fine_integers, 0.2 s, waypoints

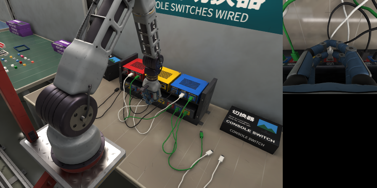R 730 10 868, 4 2 -100, -2 100 2, 0, tips 18 -3 146, 18 5 145, -18 13 145, -18 -12 145. Base. Camera 66 -386 1481, 66 46 -59, 58 -81 2
72957,1040,86778,-259,30994,296,0,1834,-332,14607,1842,513,14547,-1842,1340,14507,-1842,-1214,14464,0,0,0

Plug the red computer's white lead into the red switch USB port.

73519,1047,86874,-270,30913,292,0,1837,3591,11347,1842,-4444,9722,-1842,-3605,10262,-1842,3655,10315,0,0,-1
